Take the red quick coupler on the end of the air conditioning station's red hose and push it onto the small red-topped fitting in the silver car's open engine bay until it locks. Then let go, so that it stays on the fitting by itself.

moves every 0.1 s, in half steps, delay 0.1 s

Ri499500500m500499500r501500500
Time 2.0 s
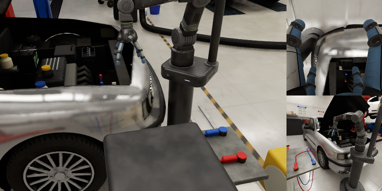C532 R481632544503599484417511555150t500414647i586500647m500586647r414500647e568563577

Ri492500501m500492501r508500501
Ri474500506m500474506r526500506
Ri474500505m500474505r526500505
Ri476500503m500474503r526500503
Ri484500500m500474500r522500500
Ri489500499m500474498r518500499
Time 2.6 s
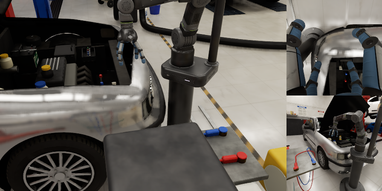C532 R481632544503599484417511555129t500414647i559500652m500559652r441500652e568563577

Ri491500498m500475496r514500497
Ri492500497m500475494r510500497
Ri493500497m500476492r508500496
Ri493500497m500477490r506500497
Rm500478488
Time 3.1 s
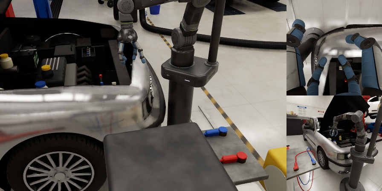C532 R481632544503599484417511555091t500414647i543500649m500521646r463500648e568563577

Rm500480486
Rm500481485
Rm500483484
Rm500485483
Rm500488483
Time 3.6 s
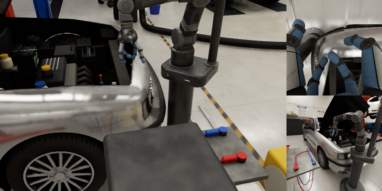C532 R481632544503599484417511555061t500414647i539500647m500490626r466500647e568563577

R503500496498502500500m500493486
R506500491496502499500m500496489
R509498481492504499500m500499491
R513498472490508496500m500500491
R519496463487510494500m500500492
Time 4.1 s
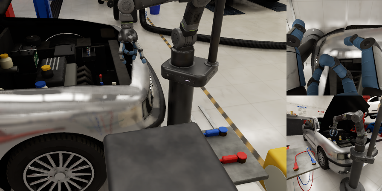C532 R482632543503598483418512556049t500414647i539500647m500478605r466500647e569563577

R524496453483514493500m500501492e505490517
R529492446479516490500e506486523
R535490437476518488500e507484528
R542488430474520485500e509486530
R550484423471524481500e509484532
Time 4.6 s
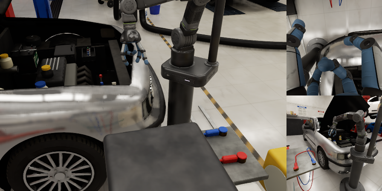C532 R486631535505596473423521560050t500414647i539500647m500479595r466500647e570561580

R555480418468526476500e508484534
R561474413466530472500e508484538
R568470410465532466500e505482539
R577464408466532460500e505482543
R583460409466534452500e500482545
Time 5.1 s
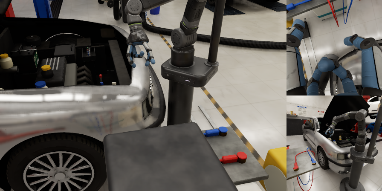C532 R498627517513586451441547566050t500414647i539500647m500479594r466500647e571558586

R590454410467536446500e498482548
R594450411468538438500e494482550
R600446414471538430500e489482551
R603442418473538420500e485482550
R606438423478536413500e479484551
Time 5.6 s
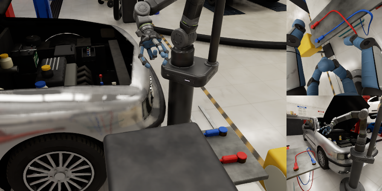C532 R515617498526565429480576562050t500414647i539500647m500479594r466500647e571555595

R607436431484536404500e473484550
R606436437489534397500e470486548
R607440443494532390500e464488547
R606442451502530383500e458490542
R603448457509526376500
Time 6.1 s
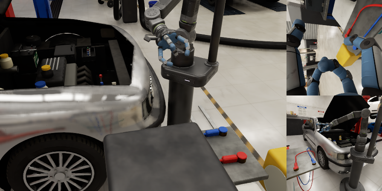C532 R536604484539535415544574551050t500414647i539500647m500479594r466500647e567552605

R602454463517524367500
R599460466524520360500
R596466472529518355500e440500520
R592474473535514352500e437504512
R583484476540510351500e435506503
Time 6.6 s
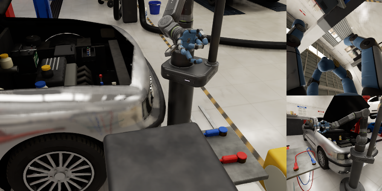C532 R556594476543507410590504543050t500414647i539500647m500479594r466500647e556551611

R577492477543508353500e432510493
R568502479545506355500e433512487
R561506478546506362500e437516479
R553510477545506370500
R541512475543508378500
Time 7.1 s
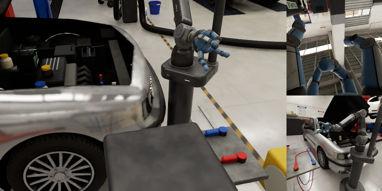C532 R571592472536492407550418526050t500414647i539500647m500479594r466500647e543552610

R529512471540510385500
R514510466536512395500e452522461
R500508462531516402500e454524460
R485504457527520411500e458524458
R473504455524524419500e464524459
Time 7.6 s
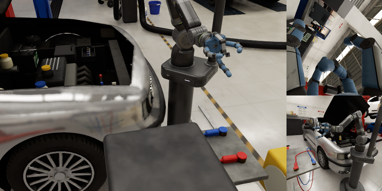C532 R576593466523494403477403501050t500414647i539500647m500479594r466500647e533556604

R459504453523528427500e470524460
R450508451522530433500e474524461
R443512452521530437500e478522462
R441518453522530441500e480522462
R442524458522530443500e482524462
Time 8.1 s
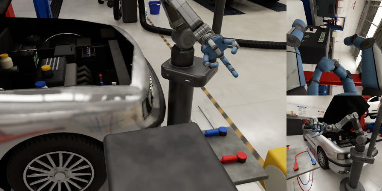C532 R568594456504501400432426496050t500414647i539500647m500479594r466500647e527561596

R448532461524530445500e484524463
R455540466525528447500e486524461
R463548469527526448500e488524461
R472554473529524448500e490524462
R482558477529522450500e492524462
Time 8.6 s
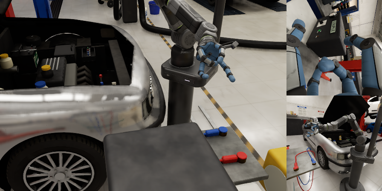C532 R558600449490516402412453501050t500414647i539500647m500479594r466500647e524566588

R489562480530520452500
R499564484530518454500
R508564487530516454500
R514562490528514456500e496524465
R519560493528512456500e497522467
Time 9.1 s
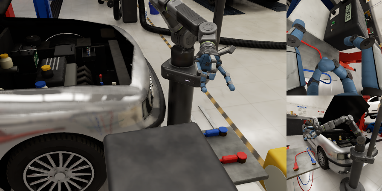C532 R555612445485539409402483509050t500414647i539500647m500479594r466500647e523570581

R525558494527510458500e501522470
R529554497527508460500e501522470
R533552497525506462500e501522472
R535548500524506464500e503520472
R536542500522504467500e502520474
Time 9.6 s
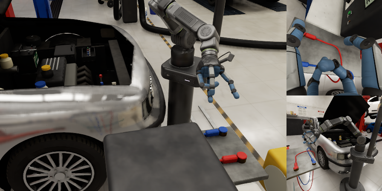C532 R560625444494560420402512516050t500414647i539500647m500479594r466500647e522575575

R538538500521504469500e504520474
R536534502519504471500e504518476
R536530502519502473500e504516478
R534526502517502474500e503516480
R532522501514502476500e503514482
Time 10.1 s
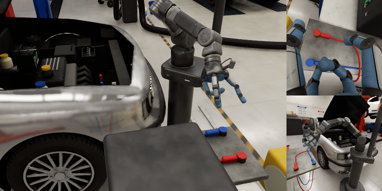C532 R567633445505570429406528521050t500414647i539500647m500479594r466500647e523578570

R532520501514502480500e503514484
R526516502511502482500e502512486
R524514502511500484500e502510488
R520510501508500487500
R518508501506500489500
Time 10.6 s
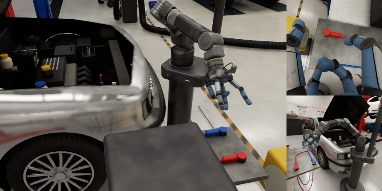C532 R574637445515575436412540526050t500414647i539500647m500479594r466500647e524581567

R514506500
R510506502503500494500
hold
hold
R500500500
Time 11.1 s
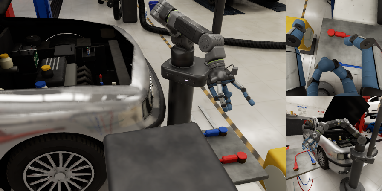C532 R577638445519576438414544527050t500414647i539500647m500479594r466500647e524582566

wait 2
R496516485503498496500
R495536471503496492500
R492562452506492489500
R490578439508490487500
R489590431508488487500
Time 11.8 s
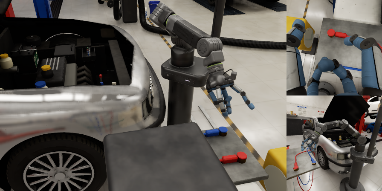C532 R576642442523577440415546526050t500414647i539500647m500479594r466500647e523587562

R488594427509488485500
R488592429508488487500
R489586433508490487500
R491576444508490489500
R492562454506492491500
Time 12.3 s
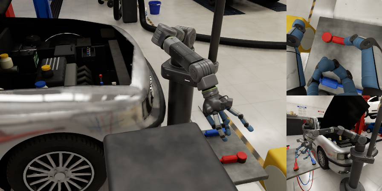C532 R574659429534578447418552523050t500414647i539500647m500479594r466500647e526608549

R495542471
R496524485
hold
hold
hold
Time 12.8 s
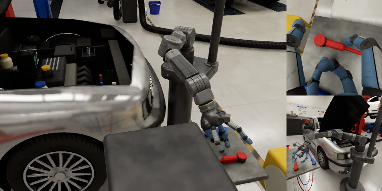C532 R573668423539577450419555521050t500414647i539500647m500479594r466500647e532619544

hold
R505508493500502498500
R508518487
R513526482500504498500
R515530482
R513528482
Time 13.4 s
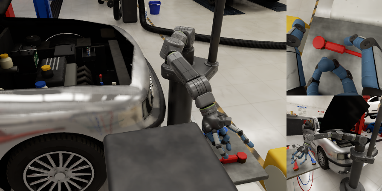C532 R574670421540577450420556522050t500414647i539500647m500479594r466500647e534621543

R513524486
R510520488
R508516491
R505510493
hold
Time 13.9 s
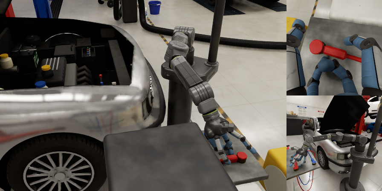C532 R576674419539577450420556523050t500414647i539500647m500479594r467500646e540624541

Rr498502501
Rr497503502
Rr495504503
Rr494504503
Ri490500500r495503502
Ri490500502r498501500
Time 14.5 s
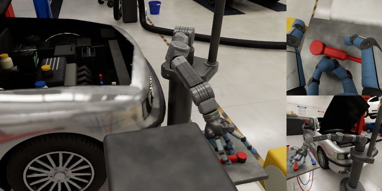C532 R577674418539577450420556523050t500414647i539500647m500479594r468500647e541625540

Ri489500502r511501502
Ri489500502
Ri488500501
Ri486500499r505501500
Ri484500496r504501500
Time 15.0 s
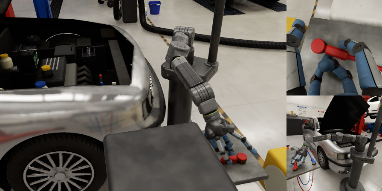C532 R577675418539577450420556523050t500414647i524500650m500479594r477499649e541625540

Ri482500494r506501500
Ri483500494r507501500
Rr508501499
Ri486501495
hold
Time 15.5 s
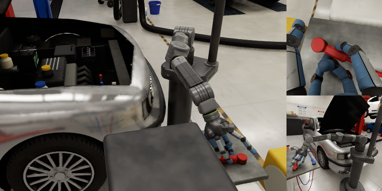C532 R577674418539577450420556523050t500414647i517500650m500479594r477498651e541625540

hold
R501506508504494503500i486501494
R501506520505486505500
R498504534507476505500
R497504544509470508500
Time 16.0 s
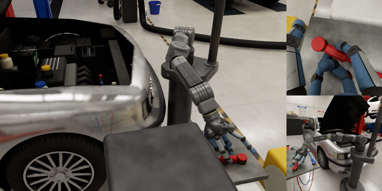C532 R577675419540578451419555521050t500414647i517500651m500479594r478497651e541625540

R496504550511466508500
R497504554512464510500
R497504556512462510500
R497504556512460510500
R495504554512462510500
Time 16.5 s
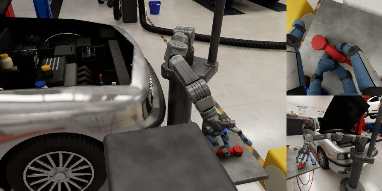C532 R576675427544582464414550508050t500414647i517500650m500479594r479496651e539624541

R495502552510464510500
R495490540
R493476527502488502500
R491456517496498497500
R486442512493502495500i491499496r511500497
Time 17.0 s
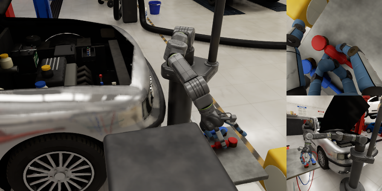C532 R575674437546586479411545492050t500414647i515501649m500479594r478497651e538622542

R484432511493504493500i493499497r513499497
R480432513491506492500i495499498
R478440512493506493500r513500497
R478450512493506493500
R486466510
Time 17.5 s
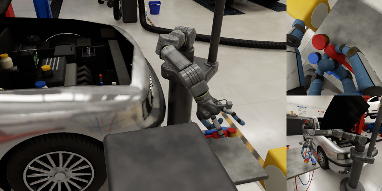C532 R572662439548583473413548492050t500414647i512502649m500479594r477497653e527616546

hold
hold
hold
hold
hold
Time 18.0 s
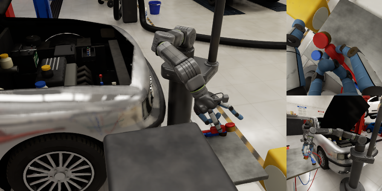C532 R570658441550582471414550492050t500414647i512503648m500479594r479496653e524614549

hold
hold
hold
hold
hold
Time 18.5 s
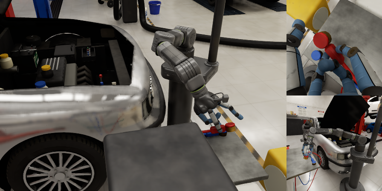C532 R570658441550582471414550492050t500414647i512503648m500479594r479496653e524614549

hold
hold
hold
hold
hold
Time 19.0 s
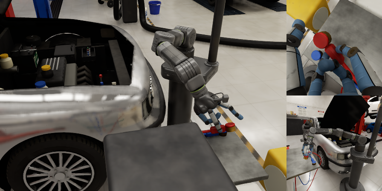C532 R570658441550582471414550492050t500414647i512503648m500479594r479496653e524614549

hold
hold
hold
R483494503500506500500
R464488508500514498500e470480521
R441478512501522496500
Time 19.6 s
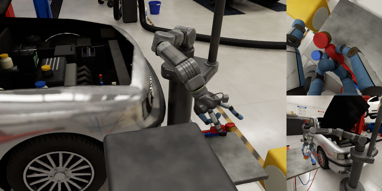C532 R570658441550582471414550493050t500414647i512503648m500479594r479496653e523614549

R426474518501528494500
R413468524499534492500
R402466530500540490500
R399464535502542488500
R400466540502544488500
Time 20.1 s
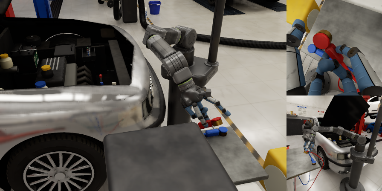C532 R556653444546580462416553509050t500414647i512504648m500479594r479495653e512608558

R404468542502546488500
R407470543502546490500
R409472545502546490500
R413474546502546490500
R412476550502546490500
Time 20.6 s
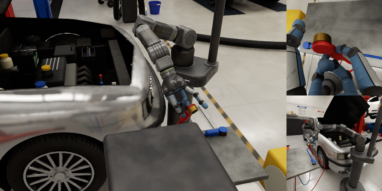C532 R537647451538577449427559534050t500414647i512503649m500479594r480496653e500600574

R414478552502546490500
R413480556502546490500e488444583
R413482558502546490500
R413484560502546490500
R412486562500546490500
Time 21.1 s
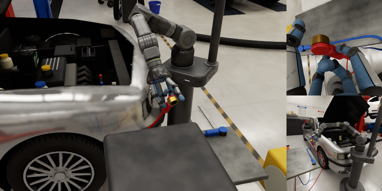C532 R520642461526575440445563555050t500414647i513502649m500479594r480497653e496591590

R414488564499546492500
R414490566499546492500
R416490567499548492500
R415492569499548492500
R415492569499548494500
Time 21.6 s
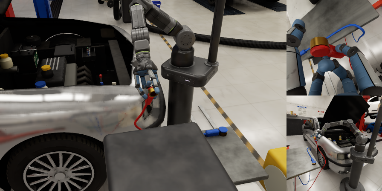C532 R502640473511574434468566568050t500414647i513501649m500479594r480498653e498581606

R415494569499546494500e545446556
R417494569497546493500
R417496571497546493500
R417496573497548493500
R416496575497548493500
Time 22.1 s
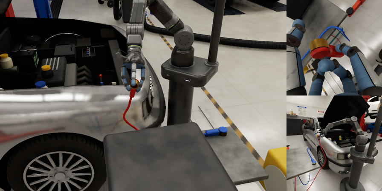C532 R486639487493573432494568573050t500414647i513501649m500479594r480498653e506571617

R416496579499548494500
R415496585499548494500
R416496589499548494500e546472530
R417496591499548494500e546474528
R417498595499546496500e547474524
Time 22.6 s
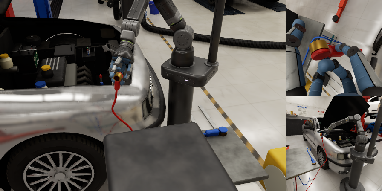C532 R469638502475573436520568570050t500414647i514500649m500479594r480499653e516563623

R418498600499546496500e552472517
R419498606499546496500
R421498608499546496500e544480518
R424500611499546496500e538484517
R426500613500544498500e536486512
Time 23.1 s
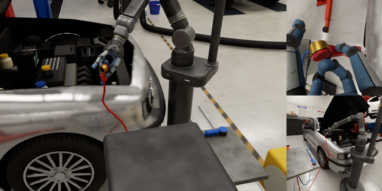C532 R452638522459573446543568559050t500414647i514500649m500479594r480499653e525559627

R430500614500542498500e537484506
R432500616500542498500
R435500617500542498500
R437500619500540498500
R439502619502540498500
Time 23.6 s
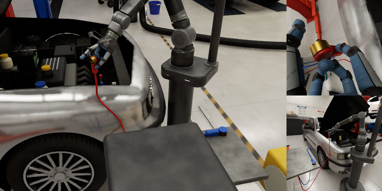C532 R438638544446574459559567544050t500414647i515501650m500479594r481498652e532556629

R441502622502540498500
R445504622502540498500
R446504625502540498500
R451508623502540498500
R453510624500540498500
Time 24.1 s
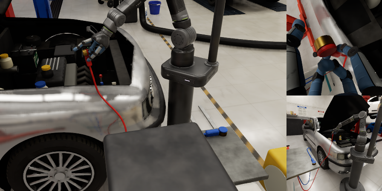C532 R427639566439575473569566529050t500414647i515503650m500479594r481496652e535555629

R456512626500540498500
R458514629501538496500
R462516629501538496500
R464520628501540496500
R470522629501540496500
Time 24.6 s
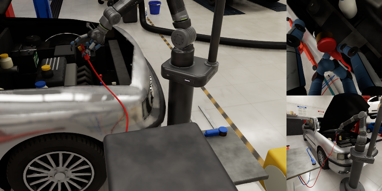C532 R418641593436576491576565509050t500414647i515503650m500479594r481496652e535555630

R474524627501540494500
R478526630501540494500
R482530631501540494500
R486536629499540494500
R488540628499540494500
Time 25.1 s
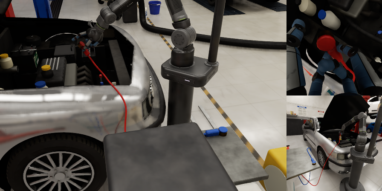C532 R412646618439579508578562488050t500414647i515503650m500479594r481497652e531557633

R491546624499540494500
R493552623499540492500
R494562619497542491500
R495572613497540491500
R499584603497540493500
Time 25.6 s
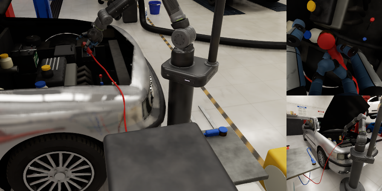C532 R411654641446582521575558469050t500414647i515503650m500479594r481497652e524561638

R500594595497538493500
R504604584497536493500
R506612574495534491500
R507618564495534491500e436560528
R508620558495532493500e438566528
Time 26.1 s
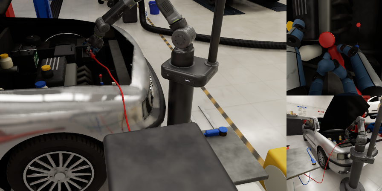C532 R411674661459585532567552447050t500414647i515503650m500479594r481498652e513569642

R508614550495530493500e443564523
R509602544495526495500
R506586536497522495500
R505570527496516497500
R503546519498510498500
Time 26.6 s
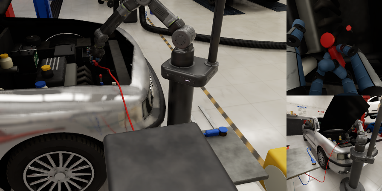C532 R413695671469588535557547433050t500414647i514503650m500479594r481499652e502581647

hold
hold
hold
hold
hold
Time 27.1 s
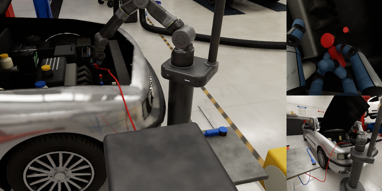C532 R413701673472589536555546430050t500414647i514502650m500479594r481499652e500585648

hold
hold
hold
hold
Rt500510501m500501511
